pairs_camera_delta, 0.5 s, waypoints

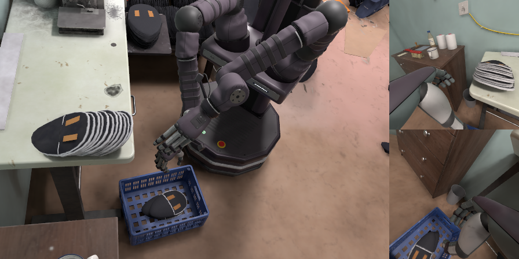R -92 156 1413, -2 61 79, -84 42 -34, 43, tips 15 13 140, 21 71 140, 4 70 140, -13 71 136, -28 74 121. L -77 6 1066, -55 31 78, 54 -58 61, 114, tips 15 24 137, 21 -109 141, 4 -109 141, -13 -110 136, -28 -111 118. Camera 1739, 17 -58 -80

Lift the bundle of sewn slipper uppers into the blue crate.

R: position x=+13 y=-152 z=-148 rotation rx=-7.3 ry=+30.9 rz=+7.6 grip=-1 thumb thumb_x=+0 thumb_y=+0 thumb_z=+0 index index_x=+0 index_y=+0 index_z=+0 middle middle_x=+0 middle_y=+0 middle_z=+0 ring ring_x=+0 ring_y=+1 ring_z=+0 | L: position x=-44 y=+4 z=-15 rotation rx=+12.2 ry=-7.8 rz=+9.0
